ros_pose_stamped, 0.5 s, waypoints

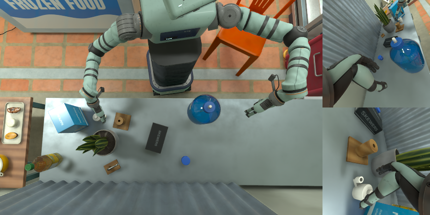R 428 -503 810, 8 -32 -95, 93 37 -5, 81, tips 13 -10 103, 18 89 104, 4 89 105. L 530 277 1061, 0 0 -100, -54 84 0, 40, tips 13 -13 105, 18 -66 106, 4 -66 105. Base. Camera 574 -143 1941, -12 1 -99, 14 99 -1
right_pose: {position: {x: 0.4280, y: -0.5028, z: 0.8099}, orientation: {x: 0.551, y: 0.818, z: -0.111, w: 0.123}}
right_gripper: {position: 0.0806}
right_thumb: {thumb_x: 0.0125, thumb_y: -0.0105, thumb_z: 0.1032}
right_index: {index_x: 0.0182, index_y: 0.0891, index_z: 0.1043}
right_middle: {middle_x: 0.0038, middle_y: 0.0895, middle_z: 0.1053}
left_pose: {position: {x: 0.5302, y: 0.2773, z: 1.0611}, orientation: {x: -0.282, y: 0.959, z: -0.001, w: 0.001}}
left_gripper: {position: 0.0399}
left_thumb: {thumb_x: 0.0126, thumb_y: -0.0132, thumb_z: 0.1046}
left_index: {index_x: 0.0177, index_y: -0.0659, index_z: 0.1057}
left_middle: {middle_x: 0.0037, middle_y: -0.0656, middle_z: 0.1053}
base: {forward: 0.0000, left: 0.0000, turn_left: 0.000}

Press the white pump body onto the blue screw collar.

right_pose: {position: {x: 0.4348, y: -0.5383, z: 0.8042}, orientation: {x: 0.678, y: 0.735, z: -0.001, w: -0.002}}
right_thumb: {thumb_x: 0.0127, thumb_y: -0.0106, thumb_z: 0.1027}
right_index: {index_x: 0.0181, index_y: 0.0890, index_z: 0.1044}
right_middle: {middle_x: 0.0038, middle_y: 0.0894, middle_z: 0.1052}
left_pose: {position: {x: 0.5304, y: 0.2770, z: 1.0613}, orientation: {x: -0.282, y: 0.959, z: -0.001, w: 0.001}}
left_gripper: {position: 0.0403}
left_thumb: {thumb_x: 0.0126, thumb_y: -0.0133, thumb_z: 0.1046}
base: {forward: 0.0001, left: 0.0001, turn_left: 0.000}
